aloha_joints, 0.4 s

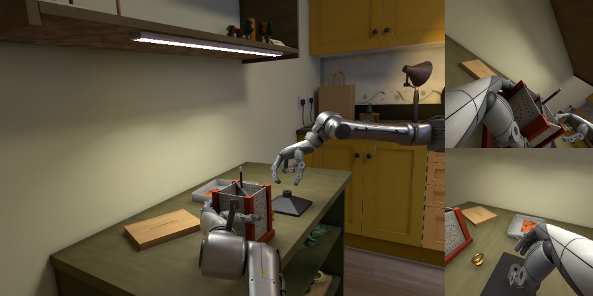R joints 42 66 -36 108 71 -54 49, 686 -286 94, -4 45 -89, 100 8 0, 46, tips 14 20 134, 26 82 135, 7 82 135, -11 43 71. L joints 29 36 -40 109 35 -20 97, 664 20 102, 5 -99 -13, -100 -5 -1, 104, tips 9 8 132, 25 -119 130, 6 -114 134, -11 -116 130. Torso joints 661. Base. Camera 205 597 409, 64 -75 -19, -77 -64 -6
[0.504, 0.620, -0.696, 1.908, 0.609, -0.346, 1.694, 1.00, 0.009, 0.008, 0.132, 0.025, -0.119, 0.130, 0.006, -0.114, 0.134, -0.011, -0.116, 0.130, 0.725, 1.153, -0.635, 1.887, 1.240, -0.946, 0.861, 0.44, 0.014, 0.020, 0.134, 0.026, 0.082, 0.135, 0.007, 0.082, 0.135, -0.011, 0.043, 0.071, 0.661, 0.000, 0.000, 0.000]

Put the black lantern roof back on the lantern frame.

[0.505, 0.621, -0.696, 1.909, 0.609, -0.349, 1.695, 0.90, 0.005, -0.004, 0.133, 0.025, -0.107, 0.134, 0.006, -0.109, 0.134, -0.011, -0.108, 0.132, 0.707, 1.145, -0.640, 1.879, 1.226, -0.930, 0.853, 0.35, 0.015, 0.025, 0.135, 0.026, 0.078, 0.135, 0.007, 0.077, 0.135, -0.011, 0.044, 0.071, 0.661, 0.000, 0.000, 0.000]
